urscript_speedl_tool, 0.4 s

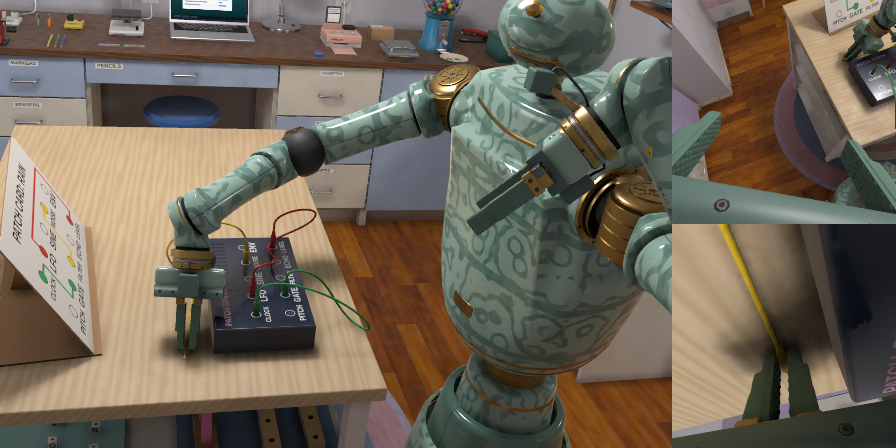R -167 788 1005, 3 88 -48, 100 0 5, 9. L 207 377 756, -68 73 1, 29 26 92, 110. Base. Camera 1604, 5 48 88, 99 -10 0

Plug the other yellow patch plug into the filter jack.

speedl(in_tool([-0.044, 0.013, -0.112, 0.06, 0.24, -0.22]), a=5) # right
rq_move(255) # right
speedl(in_tool([0.000, 0.000, 0.000, 0.00, 0.00, 0.00]), a=5) # left
rq_move(0) # left
set_base([0.000, 0.000, 0.000])
